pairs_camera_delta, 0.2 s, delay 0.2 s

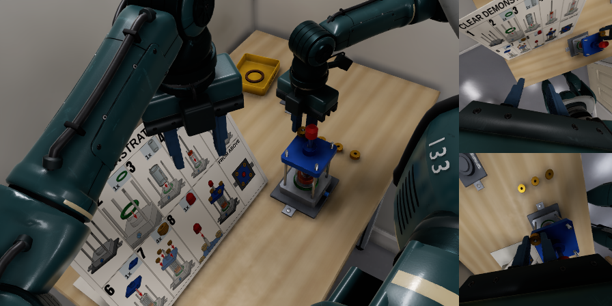R 151 -49 883, 6 65 76, 71 51 -49, 22. L -39 -3 540, 6 64 77, 94 -30 18, 44. Base. Camera 794, -6 -65 -76

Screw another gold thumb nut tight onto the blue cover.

R: position x=+0 y=-1 z=-1 rotation rx=-0.1 ry=-0.9 rz=-1.1 grip=+15 | L: position x=+0 y=+0 z=+0
